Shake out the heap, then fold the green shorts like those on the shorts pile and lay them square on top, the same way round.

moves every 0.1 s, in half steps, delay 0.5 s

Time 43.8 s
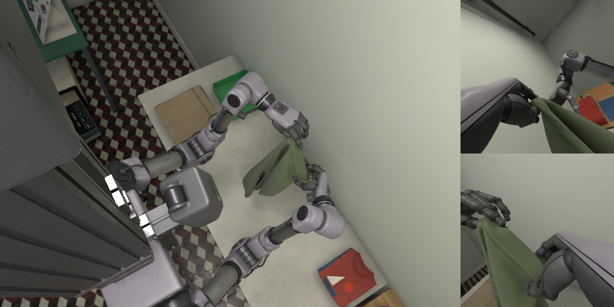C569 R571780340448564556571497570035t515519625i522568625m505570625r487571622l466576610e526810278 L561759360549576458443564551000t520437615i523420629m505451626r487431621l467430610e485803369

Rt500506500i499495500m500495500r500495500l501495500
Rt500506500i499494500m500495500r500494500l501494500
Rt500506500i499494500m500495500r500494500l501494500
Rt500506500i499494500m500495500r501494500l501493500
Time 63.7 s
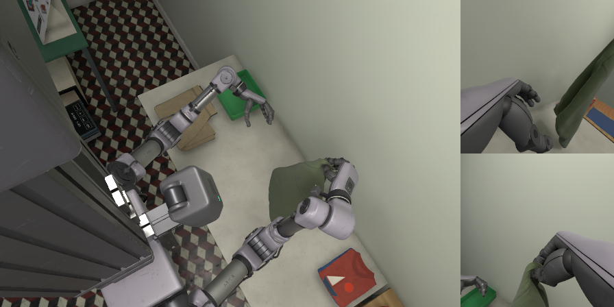C569 R582746337479573565573467560000t513541625i521551626m505551626r489547621l472548609e536791283 L543814404514557419401505486068t515494624i524412626m505412625r486412621l464413610e454811388

R496498500505480491500
R496498498503480490500
R496496498503480490500
R496498500503478490500
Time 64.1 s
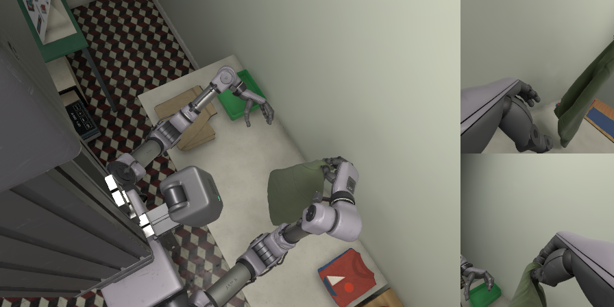C569 R581747336475574563560460570000t513541625i521551626m505551626r489547621l472548609e540792279 L542814404514557419401505486068t515494624i524412626m505412625r486412621l464413610e454811388

R496498498503478490500
R496498498505480491500
R496498500505480491500t510546470
R496498500503480490500
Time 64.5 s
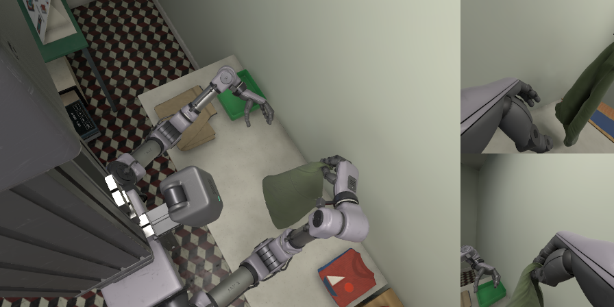C569 R580746336472574561546455577000t513541624i521551626m505551626r489547621l472548609e543792275 L542814404514557419401505486068t515494624i524412626m505412625r486412621l464413610e454811388

R497498501504480488500
R498498499504480488500
R496500498503480490500
R496498500503478490500
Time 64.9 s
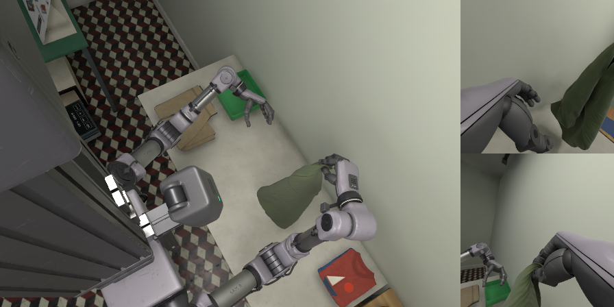C569 R578746336468575558530450581000t512541624i521550626m505552626r489547621l472548609e546791271 L542814404514557419401505486068t515494624i524412626m505412625r486412621l464413610e454811388

R496498500503478490500
R496498500503480490500
R496500500503480490500
R496498500503480490500
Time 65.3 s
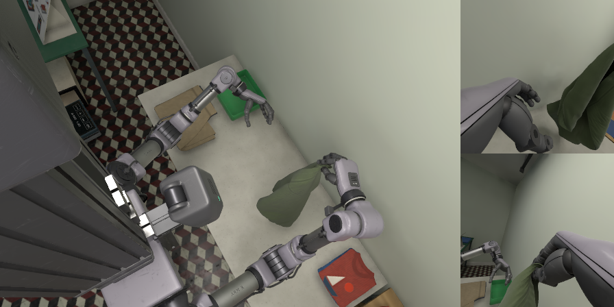C569 R577746336466576555513446583000t512541624i521550626m505552626r489547621l472548609e548788269 L542814404514557419401505486068t515494624i524412626m505412625r486412621l464413610e454811388

R496496500503478490500
R496498500503478490500
R496498500503480490500
R496498498503482490500
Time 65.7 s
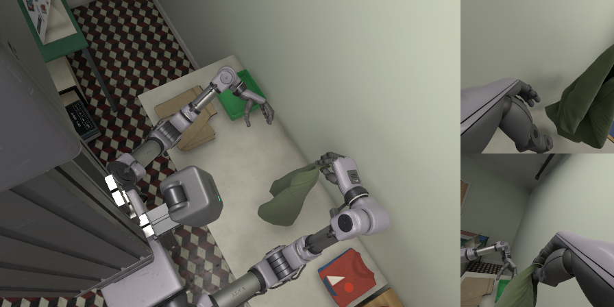C569 R576746336463578551497444583000t512541624i521550626m505552626r489547621l472548609e550785268 L542814404514557419401505486068t515494624i524412626m505412625r486412621l464413610e454811388

R496498498503488495500
R498498499501496498500m500483491
hold
hold
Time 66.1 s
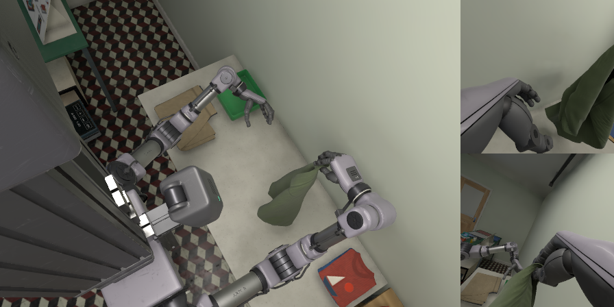C569 R575746336462580547480443580000t511542624i521550626m505552626r489547621l472548609e552781268 L542814404514557419401505486068t515494624i524412626m505412625r486412621l464413610e454811388

hold
hold
hold
hold
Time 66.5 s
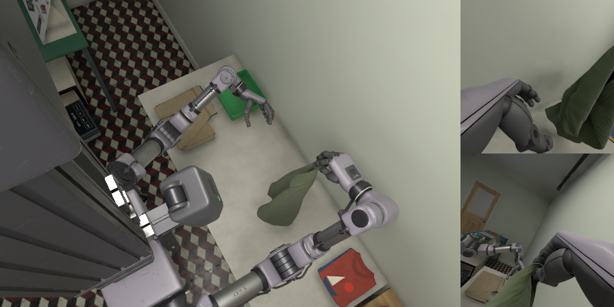C569 R575746335461581545472443577000t511542624i521550625m505552626r489547621l472548609e552778268 L542814404514557419401505486068t515494624i524412626m505412625r486412621l464413610e454811388

R505494496502504488500
R509488491507510474500
R510484489508512468500
R510486489507514470500
R509486491507514470500
R509488491507512470500
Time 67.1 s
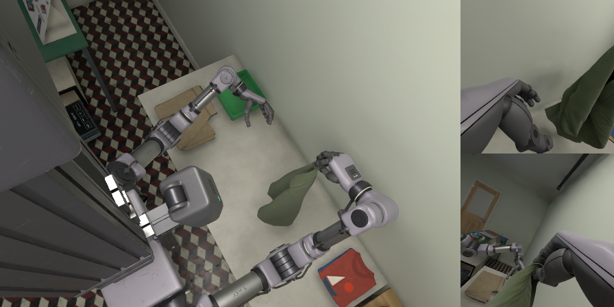C569 R575746335461581545472443578000t511542624i521550625m505552626r489547621l472548609e552778268 L542814404514557419401505486068t515494624i524412626m505412625r486412621l464413610e454811388

R510488489507512470500
R510488489507512470500
R509488491507512470500
R509488491506512471500
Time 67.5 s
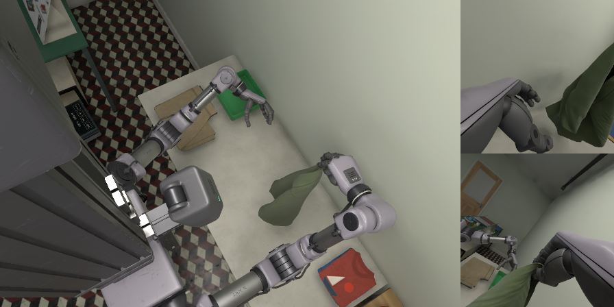C569 R577744334482584551468446578000t511542624i521550626m505553626r489547621l472548609e552779269 L542814404514557419401505486068t515494624i524412626m505412625r486412621l464413610e454811388

R509488491507514470500
R511488492507514470500
R511490492507512470500
R509490491507512470500
